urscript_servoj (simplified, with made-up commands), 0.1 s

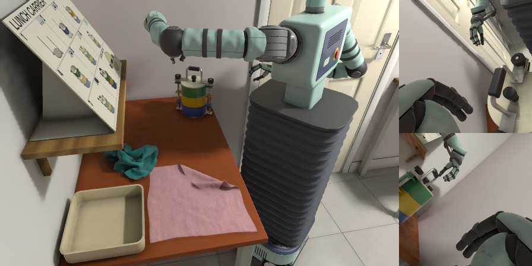R joints -30 32 -14 129 98 -16 -70, 302 -173 120, 59 41 -70, 58 39 72, 22, tips 13 22 105, 18 56 106, 4 56 105. L joints 78 57 -71 79 149 -84 -45, 508 170 262, 0 0 -100, 16 99 0, 33, tips 13 -16 105, 18 -62 105, 4 -62 106. Torso joints 322. Base. Camera -336 1055 753, 51 -63 -59, -77 -63 1
right: servoj([-0.5296, 0.5593, -0.2447, 2.2477, 1.7124, -0.2838, -1.2283])
right: rq_move(187)
right: set_thumb([0.013, 0.022, 0.105])
right: set_index([0.018, 0.056, 0.106])
right: set_middle([0.004, 0.056, 0.105])
left: servoj([1.3661, 1.0026, -1.2332, 1.3755, 2.6082, -1.4721, -0.7801])
left: rq_move(150)
left: set_thumb([0.013, -0.016, 0.105])
left: set_index([0.018, -0.062, 0.105])
left: set_middle([0.004, -0.062, 0.106])
set_torso([0.322])
set_base([0.000, 0.000, 0.0000])

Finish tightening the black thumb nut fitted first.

right: servoj([-0.5293, 0.5597, -0.2450, 2.2480, 1.7104, -0.2831, -1.2273])
right: set_thumb([0.012, 0.022, 0.105])
right: set_index([0.017, 0.056, 0.105])
left: servoj([1.3706, 1.0061, -1.2312, 1.3770, 2.6158, -1.4800, -0.7738])
left: set_middle([0.004, -0.062, 0.105])
